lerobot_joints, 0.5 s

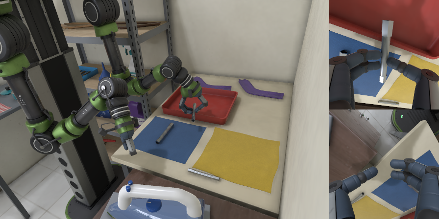R joints -27 -6 134 -38 -106 -131, 394 -135 62, -1 0 -100, -76 64 1, 22, tips 0 -20 129, 12 19 130, -12 19 130. L joints -8 0 124 -16 -83 -160, 501 199 43, 6 2 -100, 96 28 6, 8, tips 0 13 129, 12 -13 130, -12 -12 131. Torso joints 561. Base. Camera 828 -572 592, -45 72 -53, 88 47 -11
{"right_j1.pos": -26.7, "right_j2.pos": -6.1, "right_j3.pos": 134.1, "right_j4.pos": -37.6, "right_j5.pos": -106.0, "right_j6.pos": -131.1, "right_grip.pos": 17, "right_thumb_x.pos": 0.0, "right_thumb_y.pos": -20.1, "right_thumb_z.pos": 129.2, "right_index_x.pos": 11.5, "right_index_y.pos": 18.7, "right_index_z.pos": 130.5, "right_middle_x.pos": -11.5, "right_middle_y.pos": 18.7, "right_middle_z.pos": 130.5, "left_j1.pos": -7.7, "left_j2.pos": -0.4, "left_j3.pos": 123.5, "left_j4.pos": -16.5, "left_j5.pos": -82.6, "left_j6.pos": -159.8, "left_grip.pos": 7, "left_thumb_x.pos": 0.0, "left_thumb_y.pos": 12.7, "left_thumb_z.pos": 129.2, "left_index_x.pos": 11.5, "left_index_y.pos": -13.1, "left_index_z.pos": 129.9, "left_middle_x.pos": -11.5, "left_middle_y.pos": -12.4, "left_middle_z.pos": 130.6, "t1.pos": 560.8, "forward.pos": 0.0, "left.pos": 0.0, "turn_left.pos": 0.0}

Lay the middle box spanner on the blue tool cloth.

{"right_j1.pos": -26.6, "right_j2.pos": -6.1, "right_j3.pos": 134.0, "right_j4.pos": -37.6, "right_j5.pos": -105.9, "right_j6.pos": -131.1, "right_grip.pos": 18, "right_thumb_x.pos": 0.0, "right_thumb_y.pos": -20.4, "right_thumb_z.pos": 129.3, "right_index_x.pos": 11.5, "right_index_y.pos": 18.9, "right_index_z.pos": 130.6, "right_middle_x.pos": -11.5, "right_middle_y.pos": 18.9, "right_middle_z.pos": 130.6, "left_j1.pos": -24.4, "left_j2.pos": -11.9, "left_j3.pos": 132.4, "left_j4.pos": -15.7, "left_j5.pos": -80.8, "left_j6.pos": -159.5, "left_grip.pos": 0, "left_thumb_x.pos": 0.0, "left_thumb_y.pos": 10.3, "left_thumb_z.pos": 128.5, "left_index_x.pos": 11.5, "left_index_y.pos": -10.6, "left_index_z.pos": 128.5, "left_middle_x.pos": -11.5, "left_middle_y.pos": -9.5, "left_middle_z.pos": 129.3, "t1.pos": 560.8, "forward.pos": 0.0, "left.pos": -0.1, "turn_left.pos": 0.0}
